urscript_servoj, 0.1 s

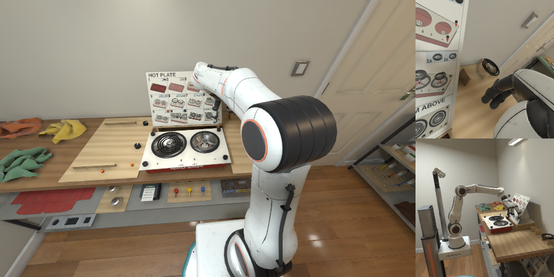R joints -13 11 93 -65 82 64, 650 -4 164, 2 -5 -100, 47 -88 6, 112, tips 22 0 176, 33 133 178, 9 134 178, -14 57 94, -30 55 84. Torso joints 432. Base. Head -5 45. Camera 22 149 621, 70 -6 -71, -9 -100 0
servoj([-0.2270, 0.1971, 1.6257, -1.1400, 1.4350, 1.1221])
rq_move(45)
set_thumb([0.022, 0.000, 0.176])
set_index([0.033, 0.133, 0.178])
set_middle([0.009, 0.134, 0.178])
set_ring([-0.014, 0.057, 0.094])
set_little([-0.030, 0.055, 0.084])
set_torso([0.432])
set_base([0.000, 0.000, 0.0000])
set_head([-0.0873, 0.7869])

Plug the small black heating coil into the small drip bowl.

servoj([-0.1229, 0.2208, 1.5970, -1.0970, 1.3276, 1.0595])
set_middle([0.009, 0.133, 0.178])
set_little([-0.030, 0.056, 0.084])
set_head([-0.0874, 0.7839])
